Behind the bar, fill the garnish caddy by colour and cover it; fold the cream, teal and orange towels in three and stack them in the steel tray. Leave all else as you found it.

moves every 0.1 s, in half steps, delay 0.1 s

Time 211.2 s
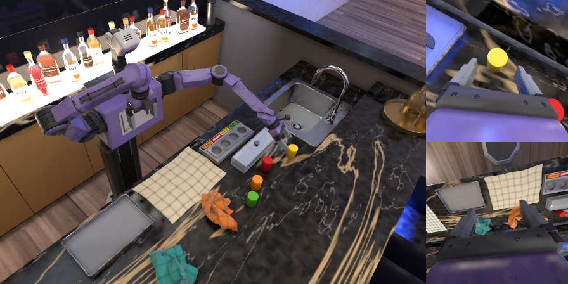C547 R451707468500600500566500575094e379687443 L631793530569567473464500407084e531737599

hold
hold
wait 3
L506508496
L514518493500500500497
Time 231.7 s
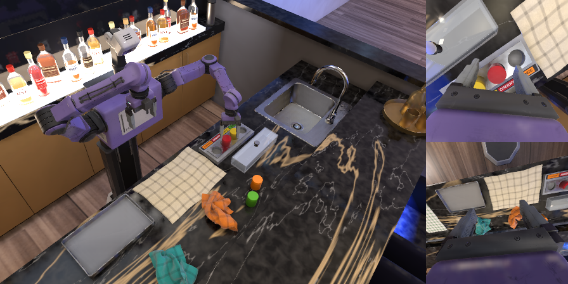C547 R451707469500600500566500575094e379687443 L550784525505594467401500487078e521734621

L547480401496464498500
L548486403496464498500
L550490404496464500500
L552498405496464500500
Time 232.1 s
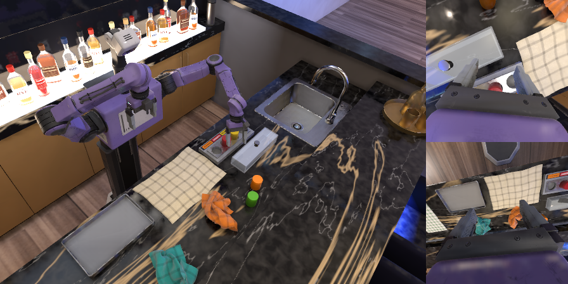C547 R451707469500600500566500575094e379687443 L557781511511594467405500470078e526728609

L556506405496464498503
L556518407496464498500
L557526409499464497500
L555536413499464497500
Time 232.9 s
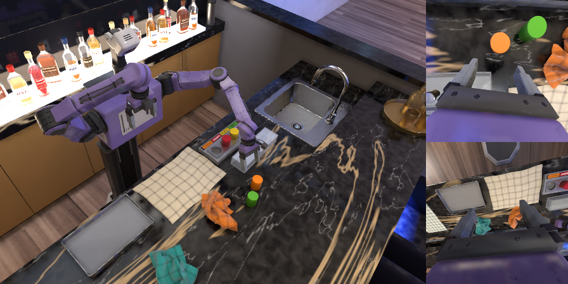C547 R451707468500600500566500575094e379687443 L576788479524593473425500433081e530727569

L529532465499484497500
L517520481
hold
hold
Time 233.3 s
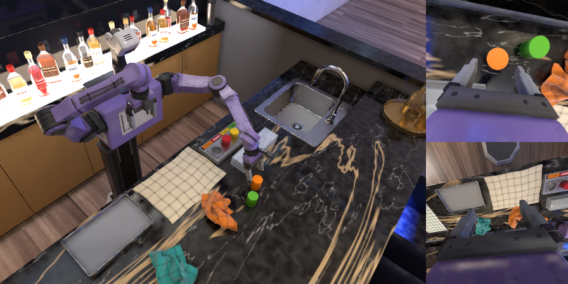C547 R451707468500600500566500575094e379687443 L581793473527593475432500427081e529730562

hold
L503512497500500500497
L507524494500500500494
L512544488
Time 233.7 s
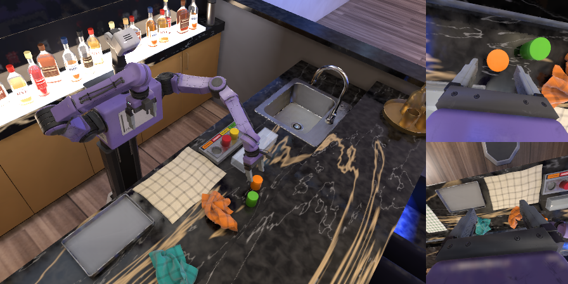C547 R451707469500600500566500575094e379687443 L581794473527593475432500427075e529730562

L517554486
L518558484
L516554485500500500497
L512542488
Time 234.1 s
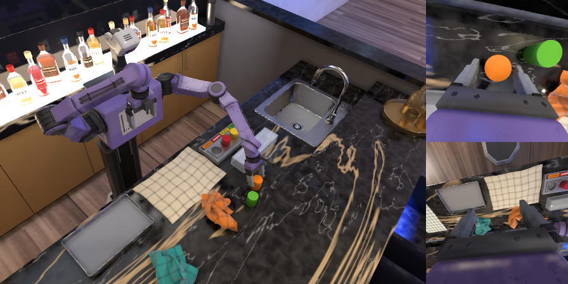C547 R451707469500600500566500575094e379687443 L584804471527593475432500427072e528737556

L509530491
L506516496
L503508499
hold
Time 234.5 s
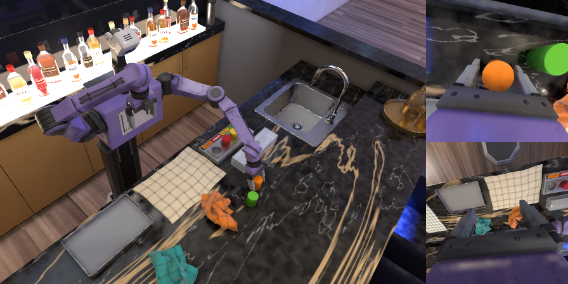C547 R451707468500600500566500575094e379687443 L585808469527593475432500427072e528739554

hold
hold
L500500500500500500494
hold
hold
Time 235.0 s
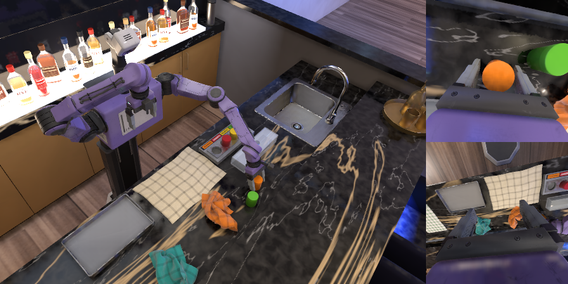C547 R451707469500600500566500575094e379687443 L585808470527593475432500427066e528740554

L500500500500500500494
hold
L500500500500500500494
hold
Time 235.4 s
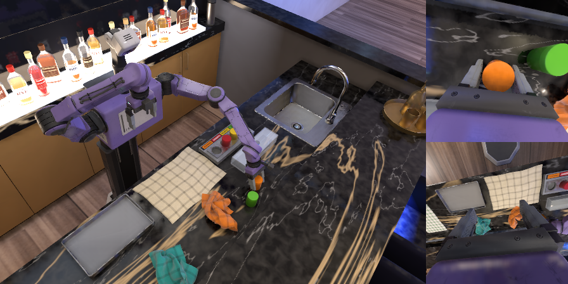C547 R451707469500600500566500575094e379687443 L585808469527593475432500427055e528740554

L500500500500500500494
hold
L500500500500500500494
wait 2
L499482502
L497462501500502500500
L494432504498506499500
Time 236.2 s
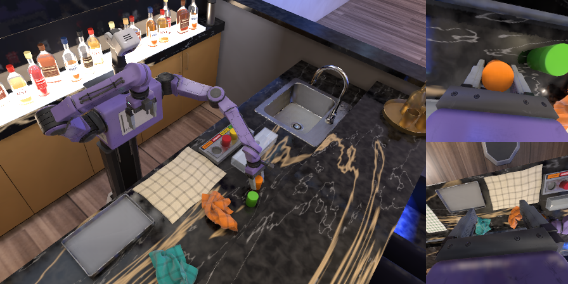C547 R451707469500600500566500575094e379687443 L585808470527593475432500427054e528740554

L487416509500510500500
L474412523500516500500
L458422538500522500500
L445438550500526500500
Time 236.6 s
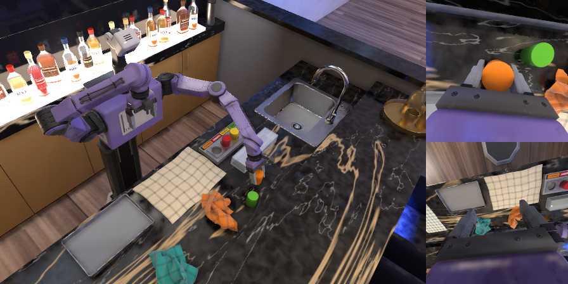C547 R451707468500600500566500575094e379687443 L583794471526593473427500432054e529731562

L436454559499528502500
L429468564501528503500
L427480568501530503500
L426490567502532501500
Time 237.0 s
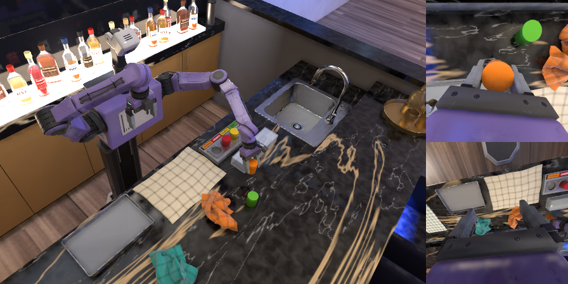C547 R451707469500600500566500575094e379687443 L574787480522593469418500442054e531726574

L425496569500534500500
L425498569500534500500
L424500571501532503500
L424500571501532503500
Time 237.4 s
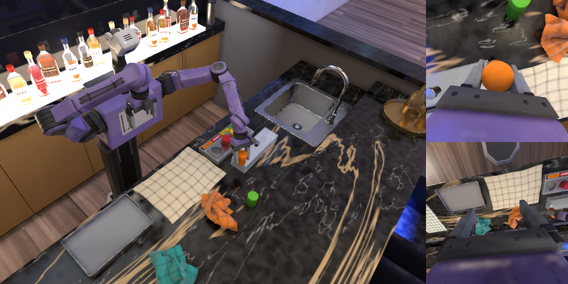C547 R451707468500600500566500575094e379687443 L560786492516592465408501460054e530726594

L424500571502534501500
L426500572502534501500
L428502573502532501500
L430510572501530503500
